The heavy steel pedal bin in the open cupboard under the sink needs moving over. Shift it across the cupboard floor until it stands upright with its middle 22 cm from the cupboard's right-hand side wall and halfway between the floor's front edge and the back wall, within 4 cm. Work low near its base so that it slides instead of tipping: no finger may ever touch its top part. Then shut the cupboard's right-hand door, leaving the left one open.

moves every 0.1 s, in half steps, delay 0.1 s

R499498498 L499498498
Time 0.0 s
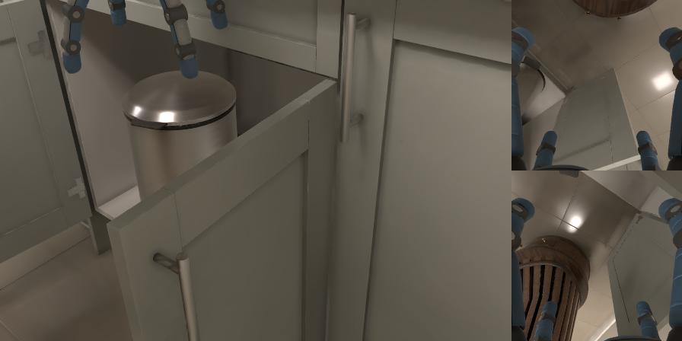C532 R464560434501600506555505417196t500390679i609500679m500609679r391500679e461505327 L351564441502600500444501417196t500610679i610500679m500390679r390500679e296522356

R496502501500496500500
R491508502502488499500
R485518504503476498500
R476530505505464496500e528482494
R470540510505452494500e540476497
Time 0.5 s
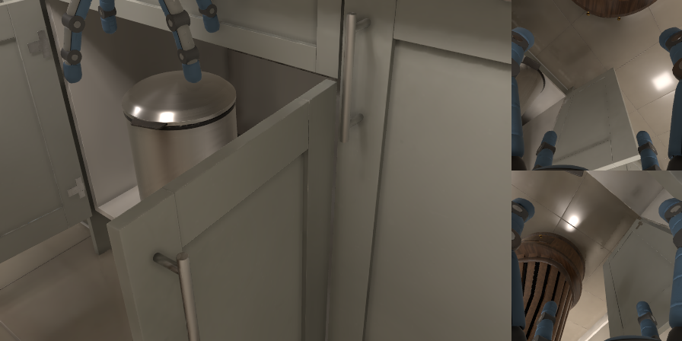C532 R463563435501600507563505423196t500390679i609500679m500609679r391500679e463504326 L351564441502600500444501417196t500610679i610500679m500390679r390500679e296522356

R464548512505444494500e544476505 L499500498
R462552513507440492500e544476509
R462552513507438492500e544476515
R461550514507438492500e543478521
R462552513507438490500e540480527
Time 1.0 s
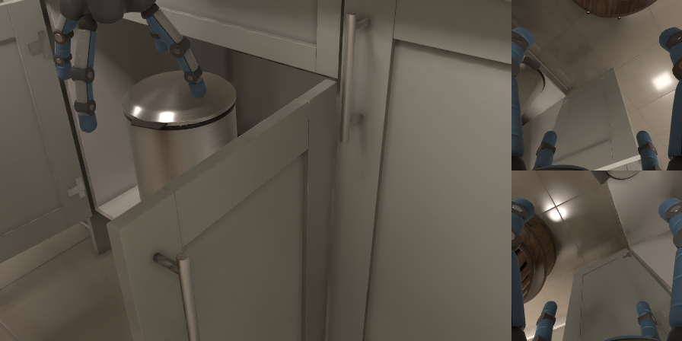C532 R453578439503599514596501472196t500390679i609500679m500609679r391500679e475497329 L351564441502600500444501417196t500610679i610500679m500390679r390500679e296522356

R461552511507438490500e538482534
R461550511507440490500e535484541
R462550513506440488500e533488548
R462552513505440486500e528490554
R461552514505440486500e523492558
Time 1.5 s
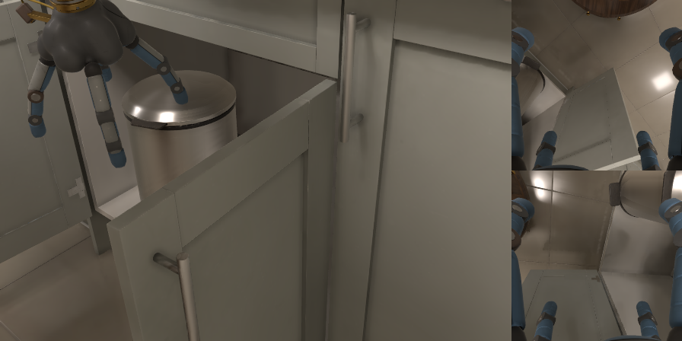C532 R442593444504598521595490530196t500390679i609500679m500609679r391500679e485493340 L351564441502600500444501417196t500610679i610500679m500390679r390500679e296522356

R461550514506440485500e520494560
R462550513506440485500e515498564
R462552513505440484500e510500567
R462552513504442482500e504500572
R462550513504442482500e496502572
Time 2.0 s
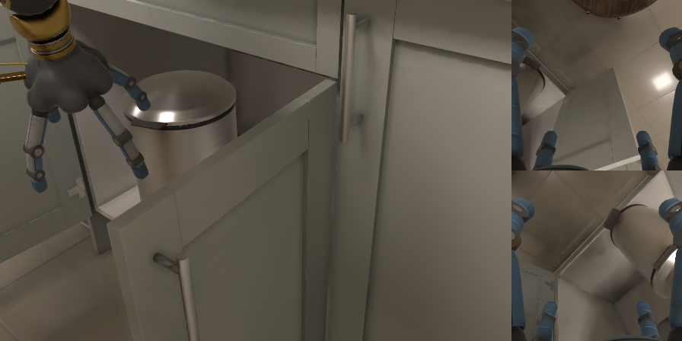C532 R433607448505596527564476573196t500390679i609500679m500609679r391500679e490492358 L351564441502600500444501417196t500610679i610500679m500390679r390500679e296522356

R462550513504442482500e491504572
R462552513506442481500e475518551
R464548512504446482500e460532517
R467540509502454483500e456538498
R476530508504464485500e464530495
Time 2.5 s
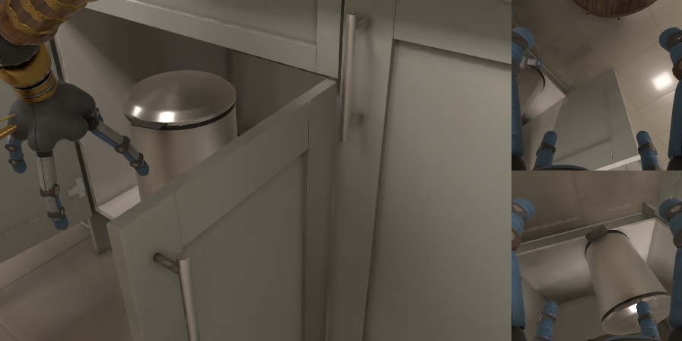C532 R422623452505594534506466594196t500390679i609500679m500609679r391500679e484496372 L351564441502600500444501417196t500610679i610500679m500390679r390500679e296522356

R484520505503476490500e474520495
R491510502502488496500e486510495
hold
hold
hold
hold
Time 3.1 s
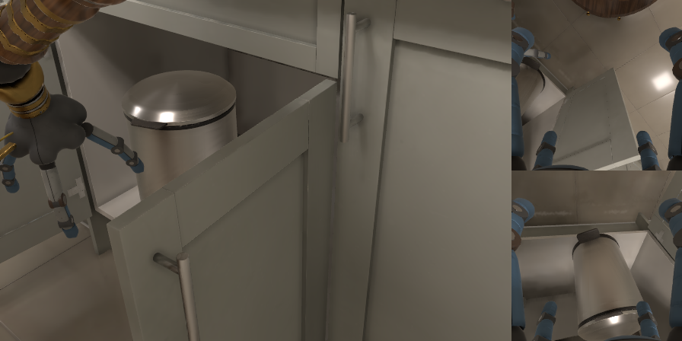C532 R419627454505593536489464593196t500390679i609500679m500609679r391500679e478501371 L351564441502600500444501417196t500610679i610500679m500390679r390500679e296522356

hold
R499496498
hold
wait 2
Re493506490
Re484512475
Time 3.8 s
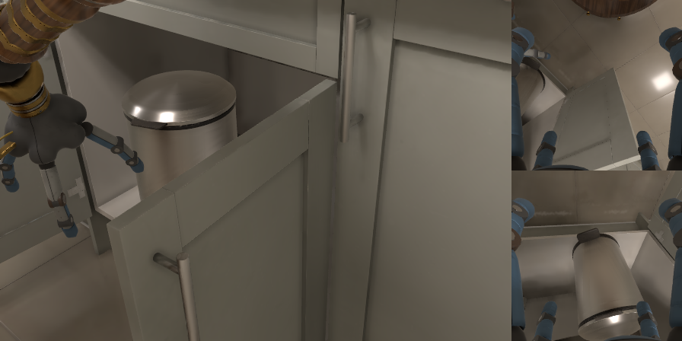C532 R419626453505593536489464593196t500390679i609500679m500609679r391500679e478501371 L351564441502600500444501417196t500610679i610500679m500390679r390500679e296522356

Re478516464
Re474518462
Re473518463
R499498498e474518465
Re472518466
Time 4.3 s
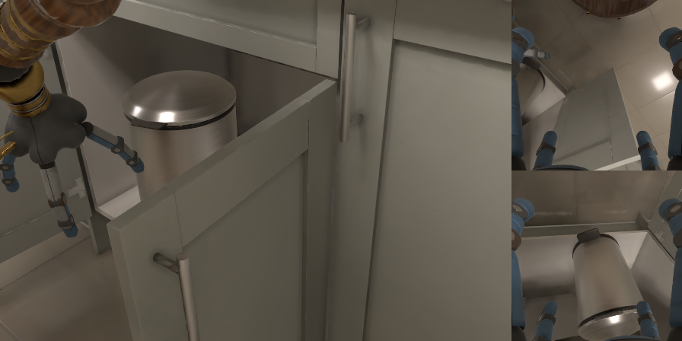C532 R419626453505593536489464593196t500390679i609500679m500609679r391500679e473505362 L351564441502600500444501417196t500610679i610500679m500390679r390500679e296522356

Re471516467
Re467516469
Re467516469
Re467514472
Re465514473
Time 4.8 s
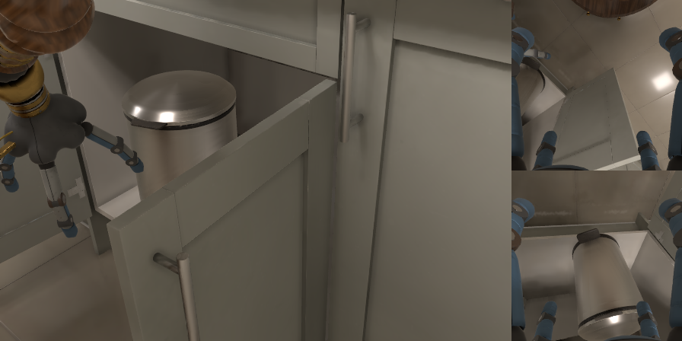C532 R419626453505593536489464593196t500390679i609500679m500609679r391500679e465509353 L351564441502600500444501417196t500610679i610500679m500390679r390500679e296522356

Re467514475
Re466512478
Re465512479
Re465512479
Re466510481
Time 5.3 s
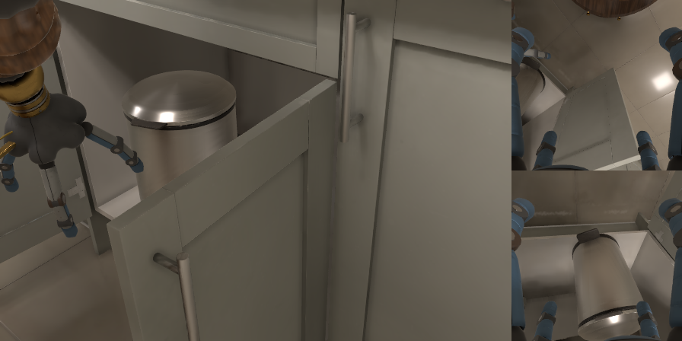C532 R419626454505593536489464593196t500390679i609500679m500609679r391500679e456512345 L351564441502600500444501417196t500610679i610500679m500390679r390500679e296522356

Re465510483
Re465510483
Re466508485
Re466508488
Re466508488
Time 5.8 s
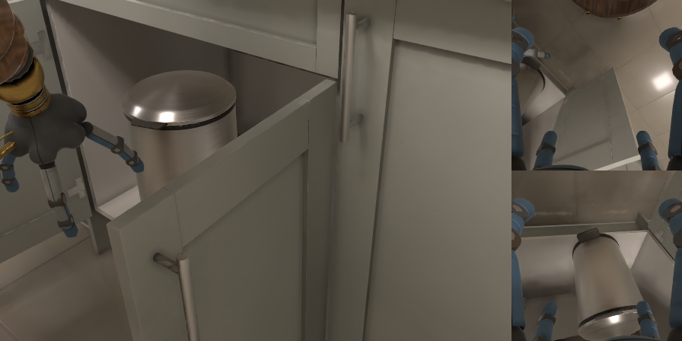C532 R419626453505593536489464593196t500390679i609500679m500609679r391500679e447514340 L351564441502600500444501417196t500610679i610500679m500390679r390500679e296522356

Re466508488
Re467506489
Re467506492
Re467506492
Re470506493
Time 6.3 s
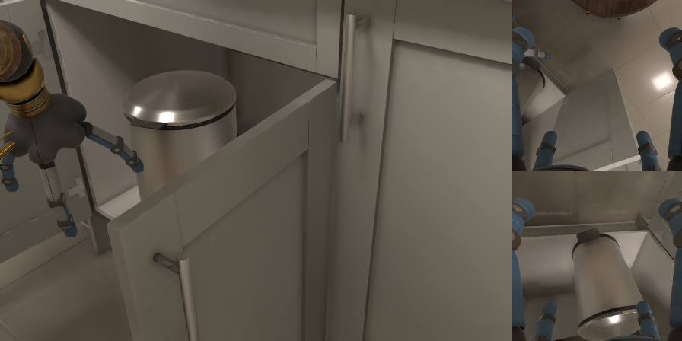C532 R419626454505593536489464593196t500390679i609500679m500609679r391500679e438516337 L351564441502600500444501417196t500610679i610500679m500390679r390500679e296522356

R499498498e471504494
Re472504496
hold
hold
hold
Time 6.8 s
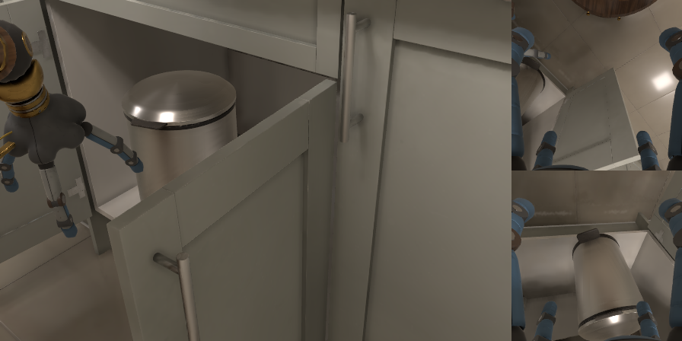C532 R419626453505593536489464593196t500390679i609500679m500609679r391500679e431517335 L351564441502600500444501417196t500610679i610500679m500390679r390500679e296522357

R499500498 L499500498
R499506498e497508502 L499506498e500508500
R499516498e497518502 L499516498e500518500
R499524498e498528501 L499524498e500528500
R500530500e500536500 L499532498e500534500
R500538500e500540503 L499540498e500540500
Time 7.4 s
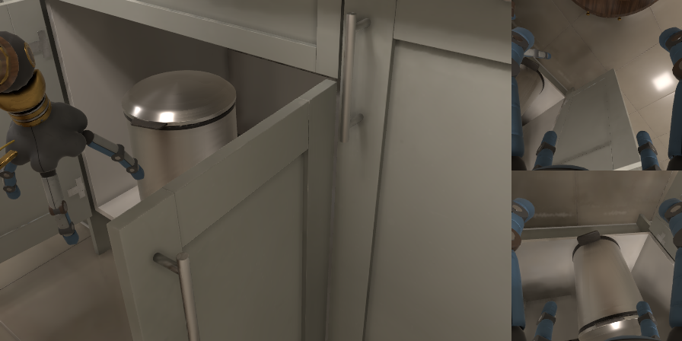C532 R419631453505593536489464593196t500390679i609500679m500609679r391500679e431521335 L351569441502600500444501417196t500610679i610500679m500390679r390500679e296526356

R499546498e498542504 L499546498e499540498
R499548498e498542504 L499548498e499540498
R500546497e498542504 L499546498e499540498
R500540497e500540503 L499540498e500540500
R499534498e500540500 L499534498e500540500
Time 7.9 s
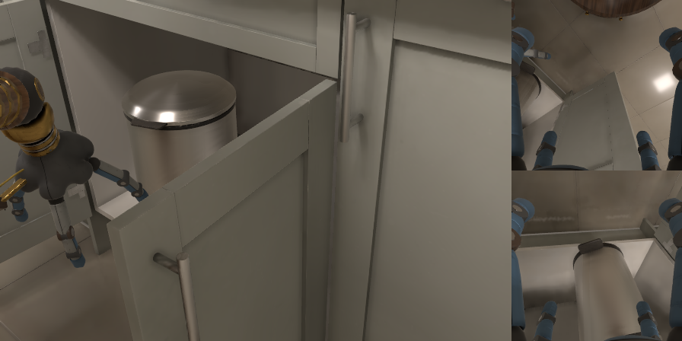C532 R419644453505593536489464593196t500390679i609500679m500609679r391500679e430532335 L351582441502600500444501417196t500610679i610500679m500390679r390500679e296537356

R499536498e500540500 L499536498e500540500
R499540498e500540503 L499540498e500540500
R500538500e500540503 L499540498e500540500
R500536500e500540500 L499536498e501540502
R499538498e500540500 L499538498e500540500
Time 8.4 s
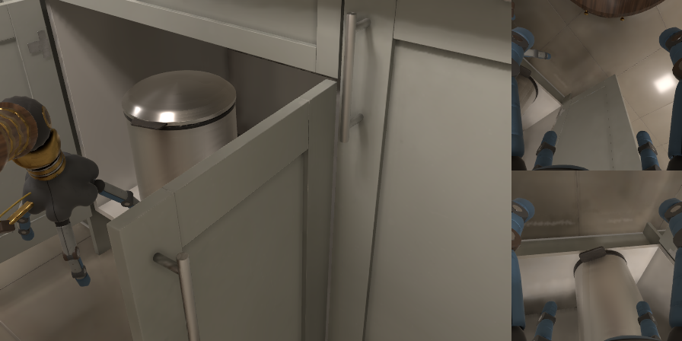C532 R419655454505593536489464593196t500390679i609500679m500609679r391500679e430543335 L351593441502600500444501417196t500610679i610500679m500390679r390500679e296548356

R499538498e500540500 L500538500e500540500
R499538498e500540503 L500540500e500540500
R500538500e498540501 L499538498e500540500
R500536500e500540500 L499536498e498540501
R499536498e500540500 L499538498e498540501
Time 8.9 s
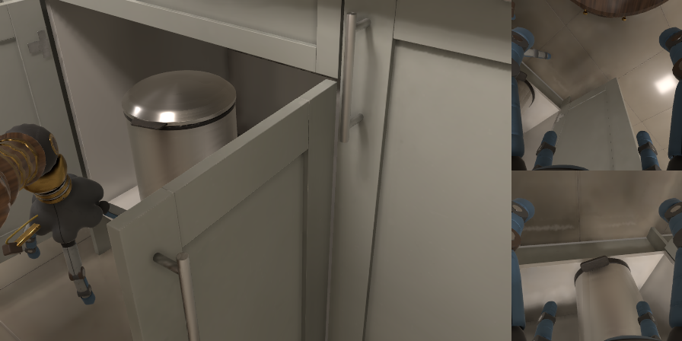C532 R419666454505593536489464593196t500390679i609500679m500609679r391500679e430554335 L351604441502600500444501417196t500610679i610500679m500390679r390500679e296559356

R500538497e500540500 L499540498e500540500
R502540499e500540503 L499540498e500540500
R500538500e500540503 L499538498e500540500
R497536500e500540500 L500536500e501540502
R499536498e500540500 L499536498e501540502
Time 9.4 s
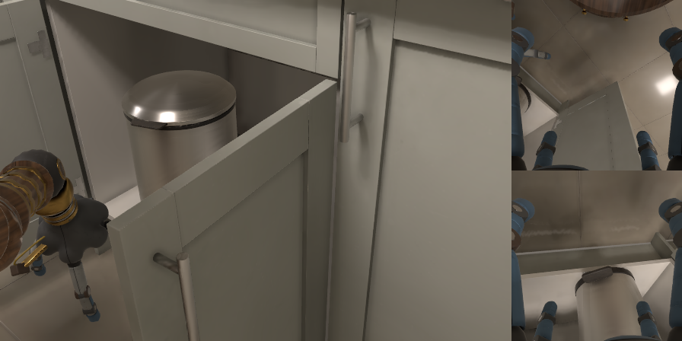C532 R419677454505593536489464593196t500390679i609500679m500609679r391500679e430565335 L351615441502600500444501417196t500610679i610500679m500390679r390500679e296570356

R502538499e500540503 L499538498e500540500
R500538500e500540503 L499538498e500540500
R499538498e500540503 L500538500e500540500
R499534498e500540500 L500534500e501540502
R500528500e502540496 L499528498e501540504
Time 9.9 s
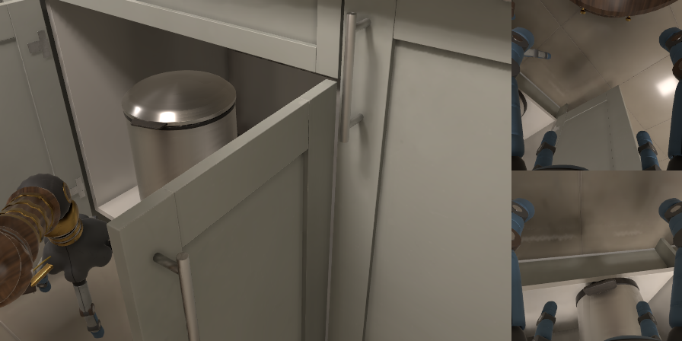C532 R419688453505593536489464593196t500390679i609500679m500609679r391500679e430576335 L351626441502600500444501417196t500610679i610500679m500390679r390500679e296581356

R500518500e502530499 L499518498e500530503
R500508500e500514500 L499508498e501514502
hold
hold
hold
hold
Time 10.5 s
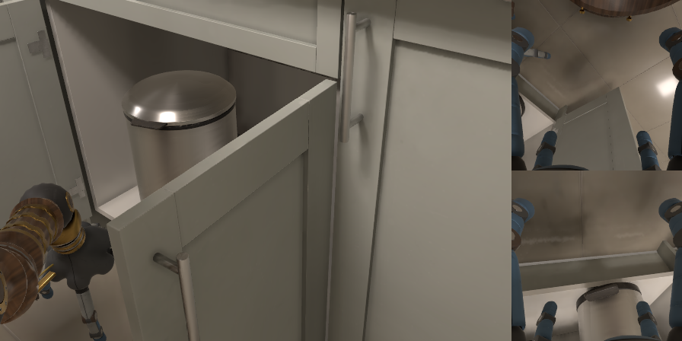C532 R419691453505593536489464593196t500390679i609500679m500609679r391500679e431582335 L351629441502600500444501417196t500610679i610500679m500390679r390500679e296587356

R499498508499498498500
R500496520499494498500
R503494535498488497500
R504492549498484494500
R503488565497480492500
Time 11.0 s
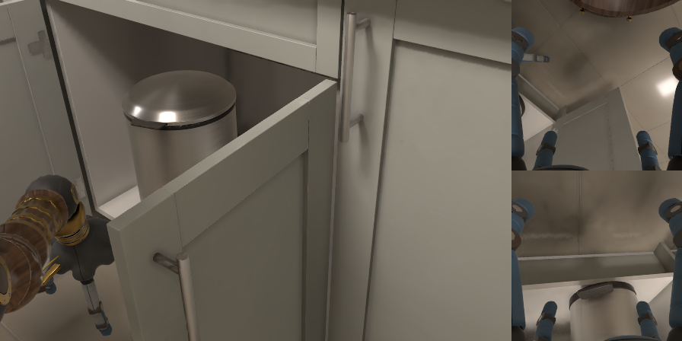C532 R419691459505593536482466592196t500390679i609500679m500609679r391500679e430583338 L351629441502600500444501417196t500610679i610500679m500390679r390500679e296587356

R505486571497476492500
R504488566496478495500
R503488558496482495500
R503492540499488496500
R502494526500492497500
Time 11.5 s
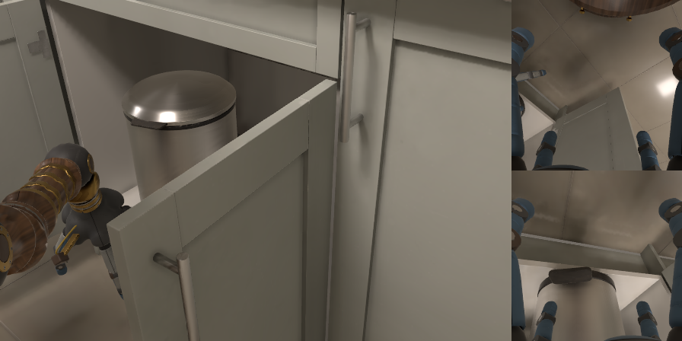C532 R420688477503594533463470588196t500390679i609500679m500609679r391500679e424586354 L351629441502600500444501417196t500610679i610500679m500390679r390500679e296587356

hold
R500496503
hold
hold
R489500506500496497500 L500500500
R478500514499492496500
